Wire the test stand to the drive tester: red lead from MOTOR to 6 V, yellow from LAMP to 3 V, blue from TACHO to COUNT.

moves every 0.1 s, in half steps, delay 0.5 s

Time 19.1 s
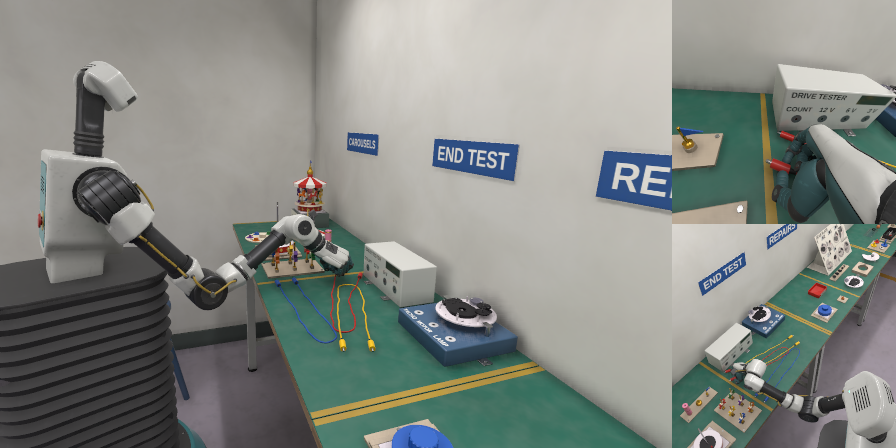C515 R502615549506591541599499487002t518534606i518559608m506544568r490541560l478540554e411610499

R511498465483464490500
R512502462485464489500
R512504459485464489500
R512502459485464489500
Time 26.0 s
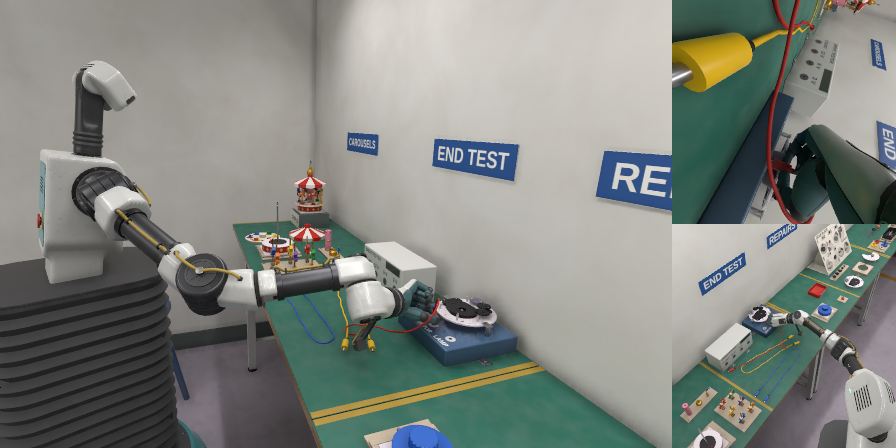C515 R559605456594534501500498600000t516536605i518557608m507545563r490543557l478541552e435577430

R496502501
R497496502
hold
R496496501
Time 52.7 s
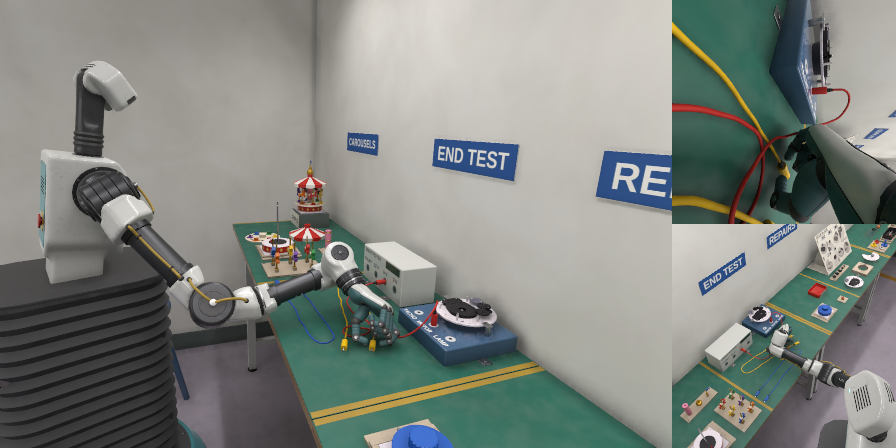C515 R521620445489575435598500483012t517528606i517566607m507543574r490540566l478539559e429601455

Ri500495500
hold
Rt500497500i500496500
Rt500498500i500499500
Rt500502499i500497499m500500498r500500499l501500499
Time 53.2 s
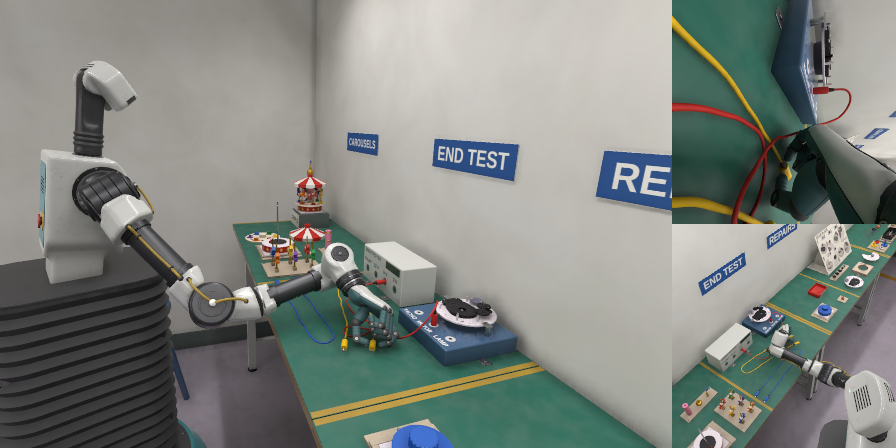C515 R521621445489575435598500483007t517531606i518563607m507543574r490540566l478539559e429601455

Rm500500497r500500497l501500497
Rt501504499i501497499m500500497
R496494501t501503499i501496499m500500497r500500497
R496486501m500500497r500500497l500500498
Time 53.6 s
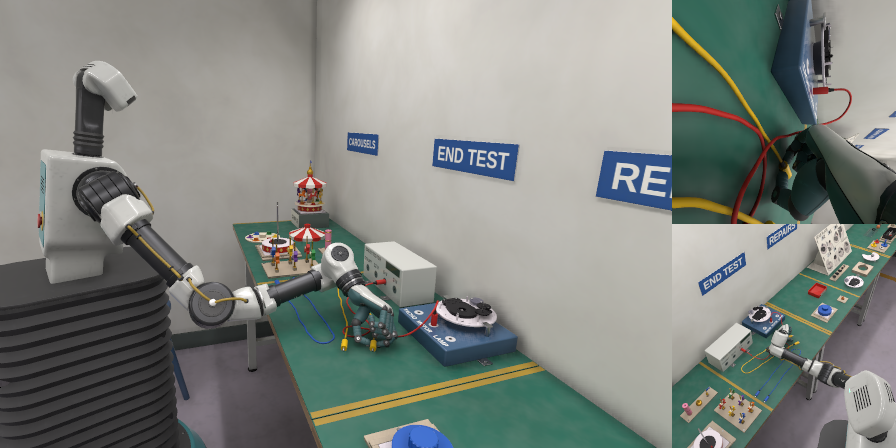C515 R521621445489576435599500483004t517532606i518560608m507543574r490540566l478539559e429601455

R498478501t500503499m500500497l500500498
R498472501i500497499m500500497r500500497l500501498
R497476500t500502499r500501498
R497484500m500501499
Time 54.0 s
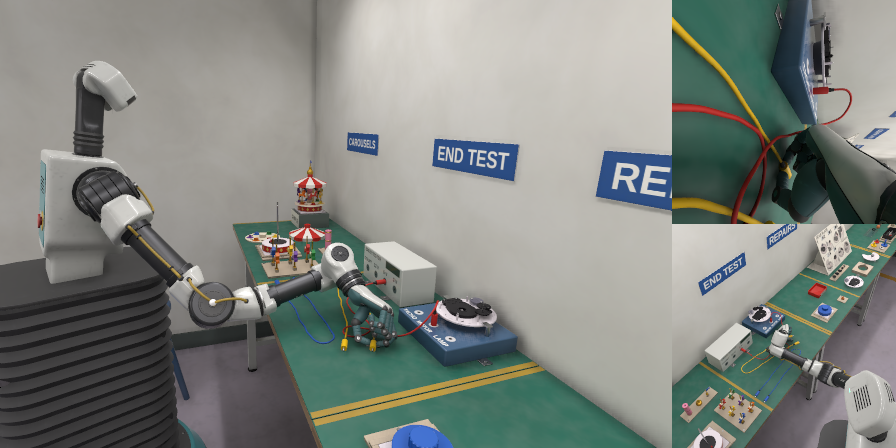C515 R521621445489576435598500483003t517533606i518559607m507543572r490540564l479539557e429601455

Rr500501500
hold
hold
R499470498t500503499i501496498
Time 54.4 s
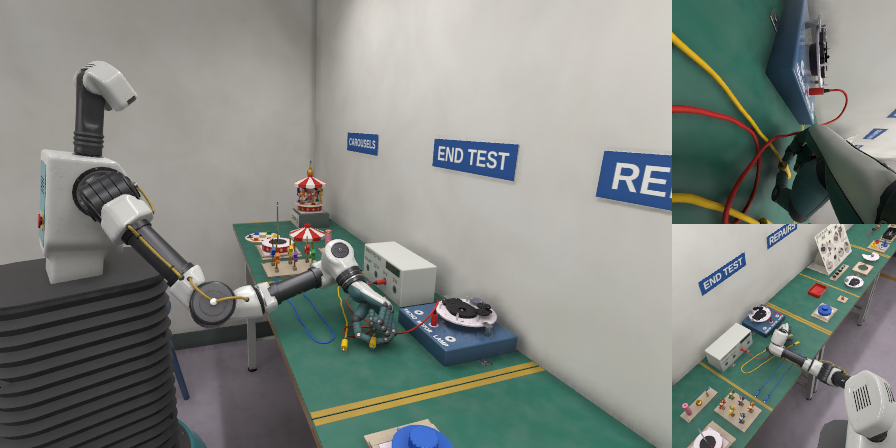C515 R521618445489575435599500483002t518533606i519558608m507543568r490540561l479540555e430600455

R502446496503502498500
R507430493510506490500m500500499r500501499l500500499
R512436489520512483500
R513446488525516480500
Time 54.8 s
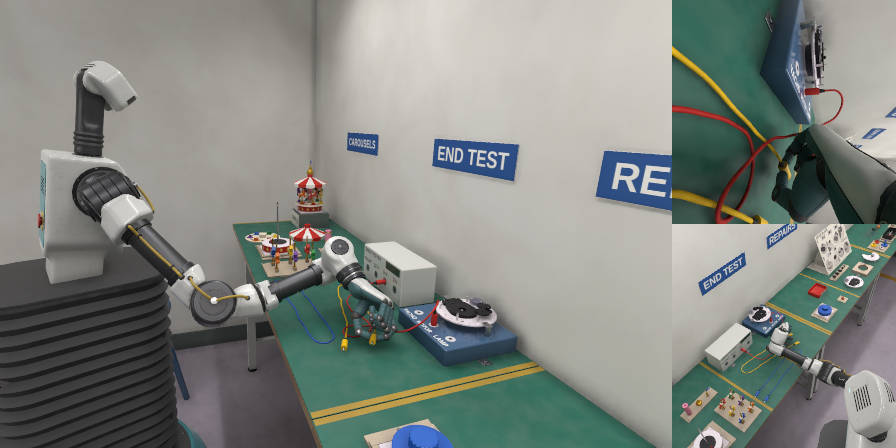C515 R521616445489575435599500483003t518533606i518558608m507544567r490541560l479540554e430600455

R512458489528518477500
R509470491527518476500
R507474490527518476500
R507476490527518476500
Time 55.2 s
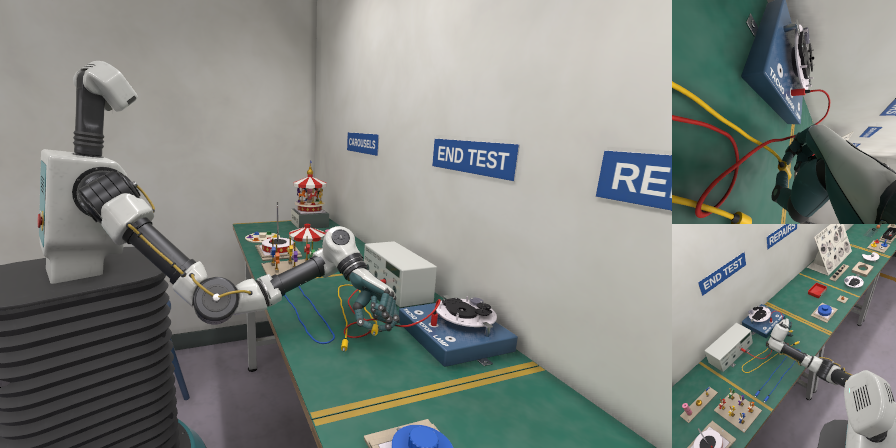C515 R522609445490578438598498481003t518533606i519558608m507544567r490541560l479540554e432597454

R507478490528518477500
R507480490528516477500
R509482489527516476500
R509484489527518476500
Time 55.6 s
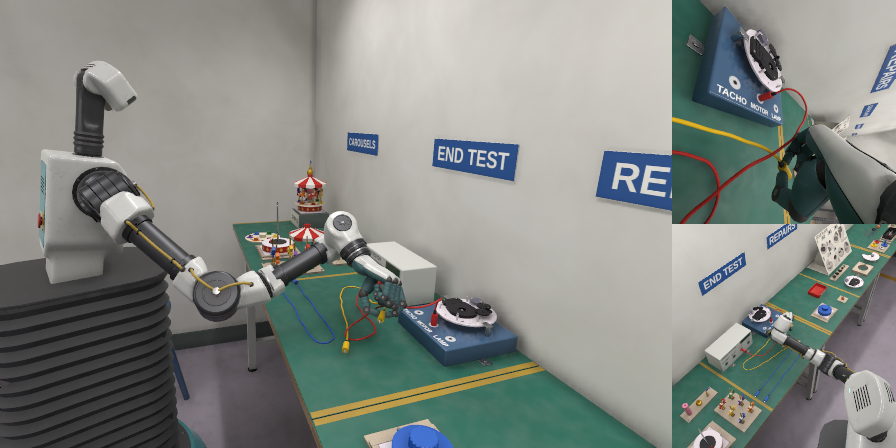C515 R525601443496588453594488469003t518533606i519558608m507544566r490542559l478540553e434592448

R509486489528518477500
R510486490528518477500
R510488490527518476500
R510490490527518476500
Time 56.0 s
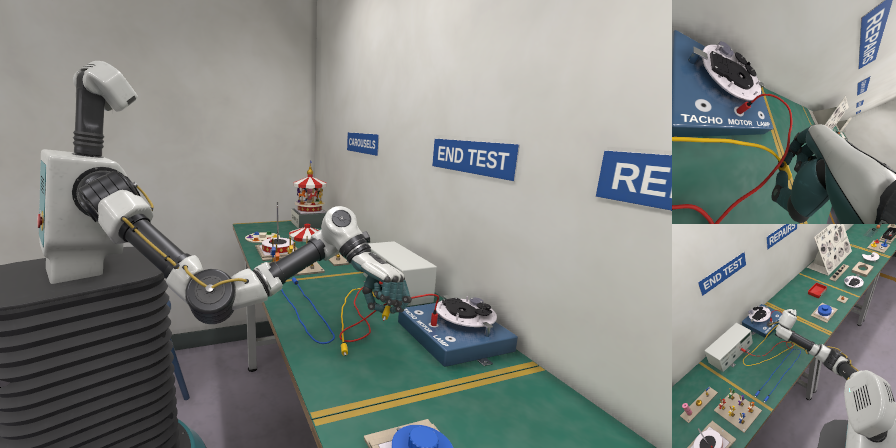C515 R528598442506596471587481455003t518533606i519558608m507544566r490542559l478540553e434588440

R512490489528518475500
R512492489530518476500
R513494491528518477500
R513496493528516477500
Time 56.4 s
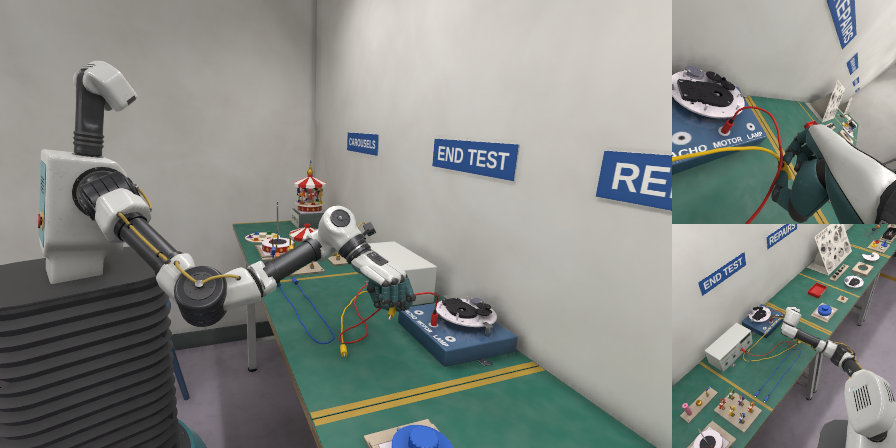C515 R531596440519597488577477441003t518533606i519558608m507544566r490542559l478540553e432584431

R514498492527518476500
R514498492527518476500
R514500492527518476500
R517502493527518476500
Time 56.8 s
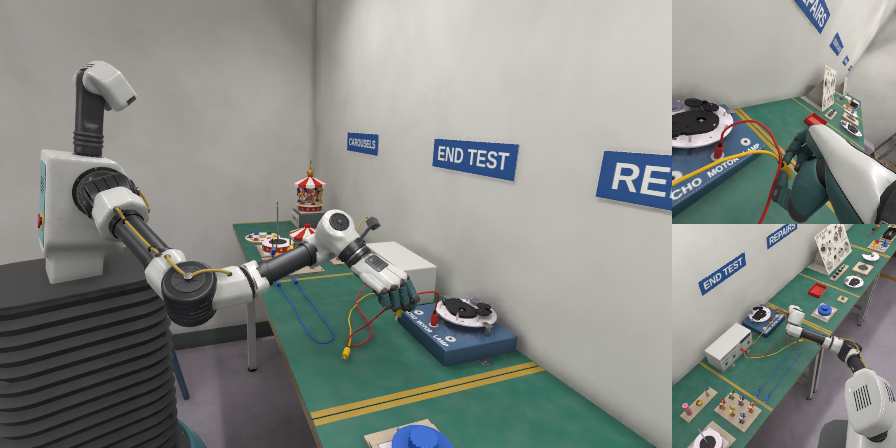C515 R534595439535594503565478427003t518533606i519558608m507544566r490542559l478540553e430578423

R521504495528518477500
R528508497530518476500
R539512499527518476500
R555518505519514482500
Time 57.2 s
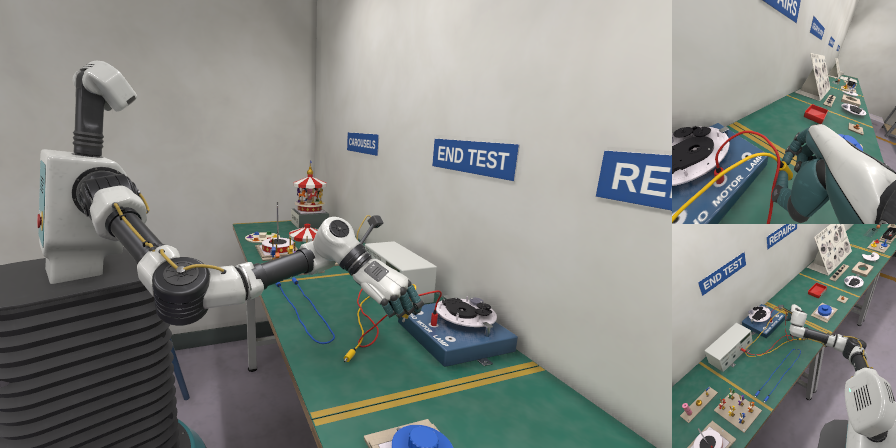C515 R538595438550585515553483417003t518533606i519558608m507544566r490542559l478540553e428575419

R571522513512508489500t500504498i500495498m500500499r499500499l500501499
R573522519t501505498m500500498r499501498
R561518520t500506497i501494497
R539508516t501507497i502493496m500501498r500501498l500501499
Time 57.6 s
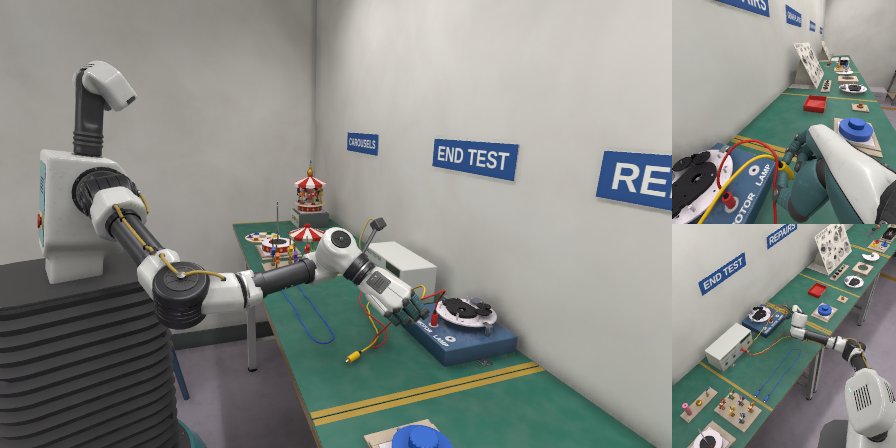C515 R544596437565573523540493409003t518533606i519558608m507544566r490542559l478540553e427579421

R519502509t501508497i502492496
Rt501507497i501493496
Rt500504498i500495497m500500499
Ri500495498m500499500l501499500
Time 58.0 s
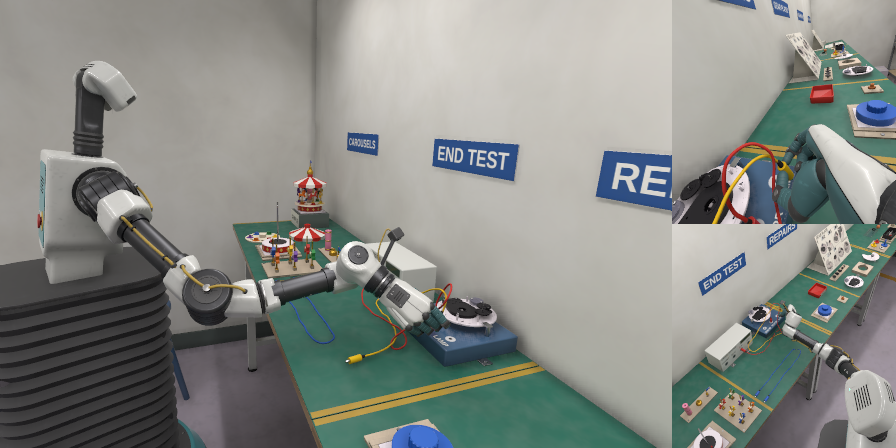C515 R557600439572564525533500406002t517534606i518558608m507544565r490542558l478541553e435588442

Rm500499501r500500501l501499501
hold
Rr500499501
hold
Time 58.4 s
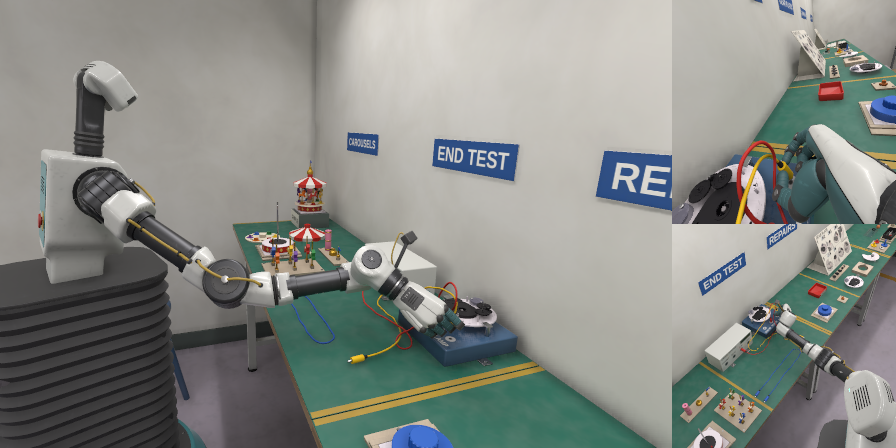C515 R563602441572564525533499406002t517534606i519558608m507545563r490543556l478542551e440586451

R497496500500500497500t501505498i501495497m500500501
R498498501506500488500i501494497m500501500r500500499
R498502501510500480500r500501499l500500499
R500504500510500480500m500501499
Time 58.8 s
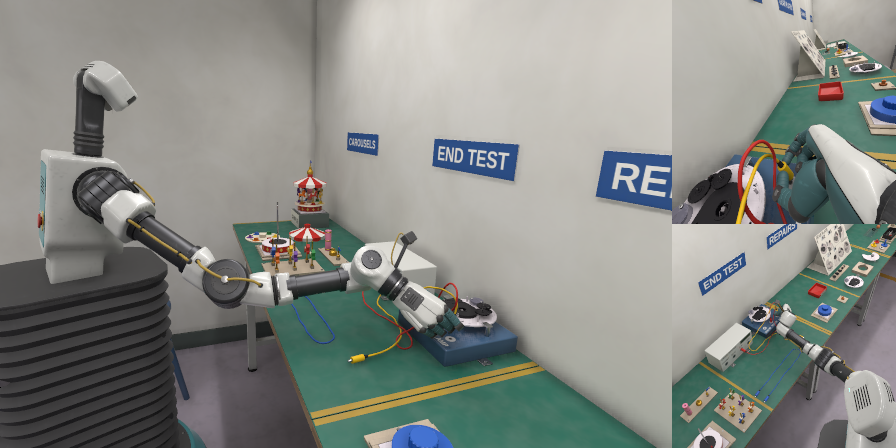C515 R563602441573564525533499406002t517534606i518558609m507544564r490543557l478541552e440586451

R499504498508500484500m500500499r500501499l500501499
R498506501
R496508501
R496506501
R494506499499500498500
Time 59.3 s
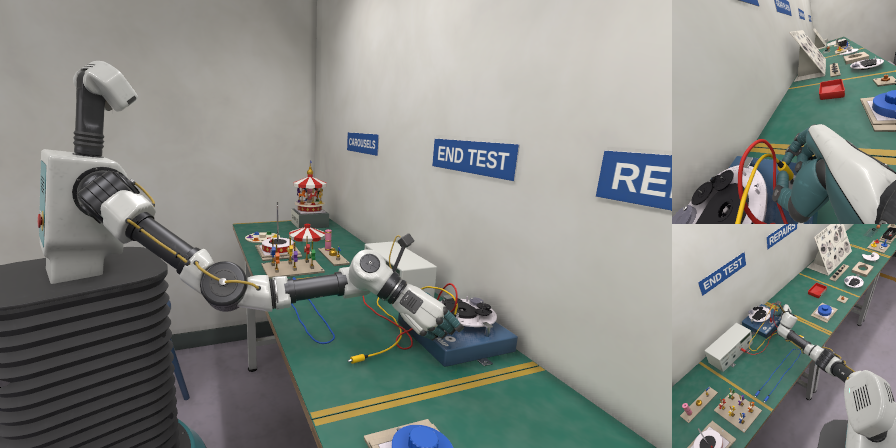C515 R564603441577558527533500406003t517534606i518558609m507545564r490542557l478541552e438587450

R493502500
R492502499
Rt500507497i501493496
Rt501508497i502492496m500500499
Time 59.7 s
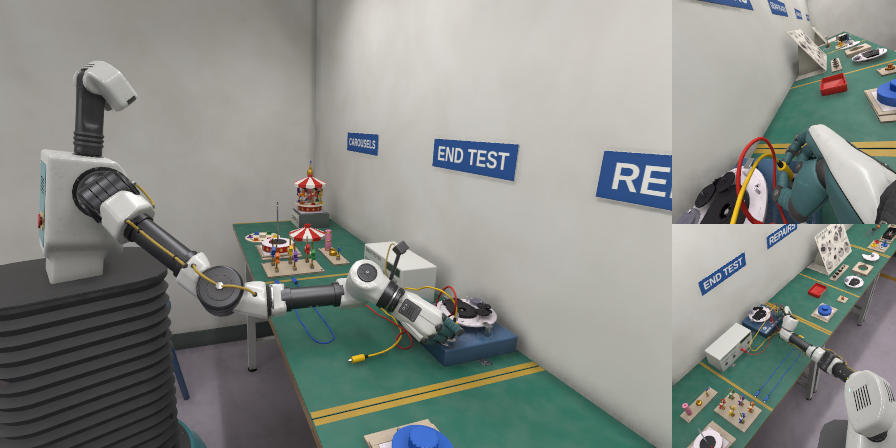C515 R564605441580552529533501406003t517534606i518558609m507545563r490543556l478542551e437589449

Rt501509496i502491495r500500499
Rt501510496
R496500501t501511495i502489494
hold
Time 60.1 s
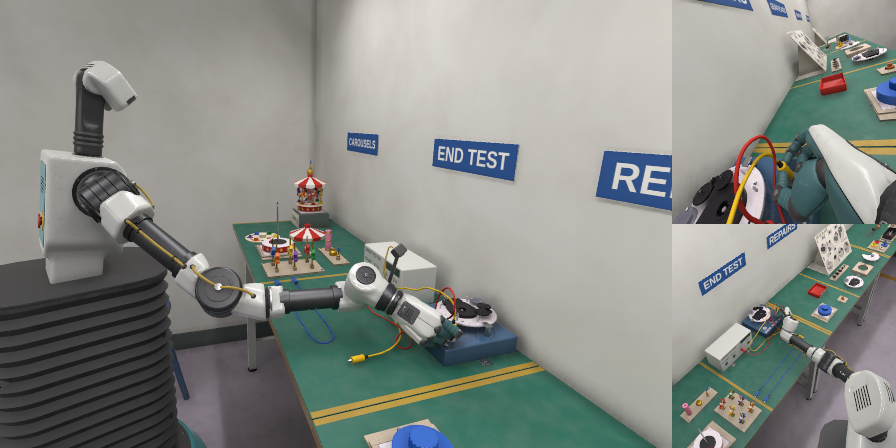C515 R564606441581551529534500406003t518534606i518558609m507545563r490543556l478542551e436590448

hold
hold
R494504499t500514493i500487492m500500501
R494510499t502523485i502479484r500500501l501499501
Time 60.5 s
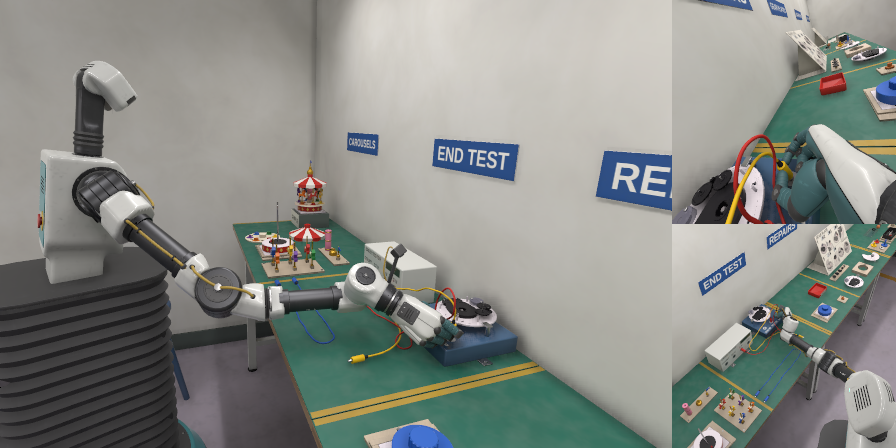C515 R564606441581551529534501406002t518534606i519558609m507545563r490543556l478542551e436590448

R494516499t503529478i504474477
R494520502t504530478i506473477
R492524503r500500499l500500499
R492526503i506472476m500500499l500501499
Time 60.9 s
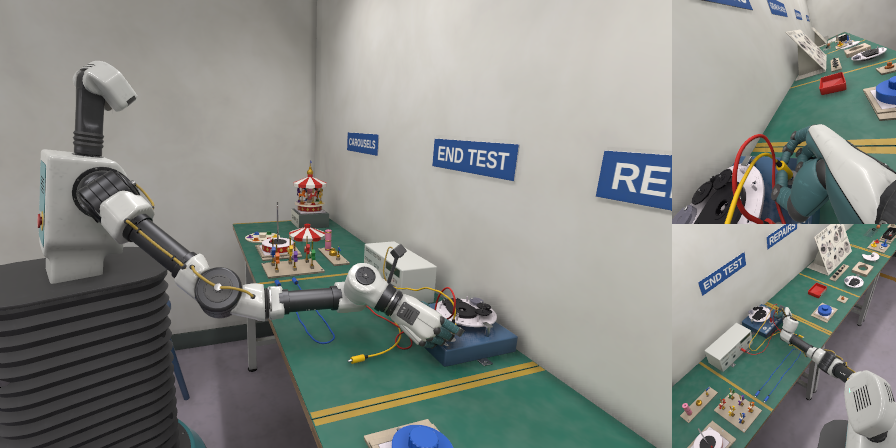C515 R564606441581551529534501406002t519534607i521557609m507545562r490543556l478542551e436590448

R494526502
R494524502502502506500
R491522501497502517500
R490520500495502528500
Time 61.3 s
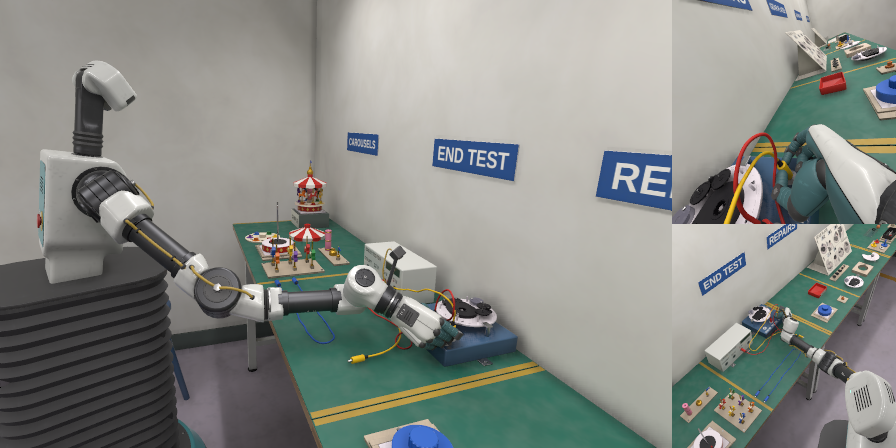C515 R564607441581550529534500406002t519535607i519558609m507545563r490543557l479541552e436590449

R491520501495502524500
R491516501
R491508501
R493500500
